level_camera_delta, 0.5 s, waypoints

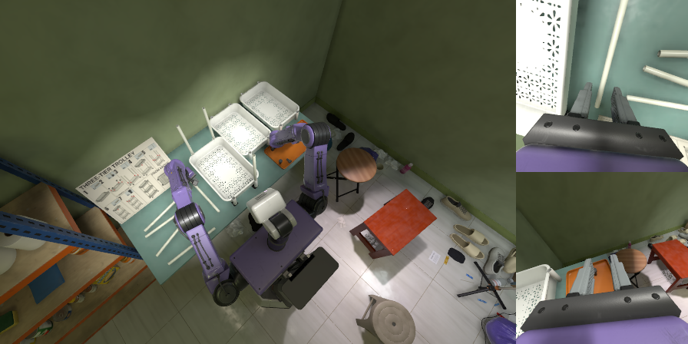R 243 1078 776, 81 34 48, 51 0 -86, 31. L -384 1162 498, 13 99 7, -68 14 -72, 36. Base. Camera 1259, -2 90 44, 100 2 0

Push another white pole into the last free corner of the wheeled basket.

R500500500 L500583508502505506500 B500500500
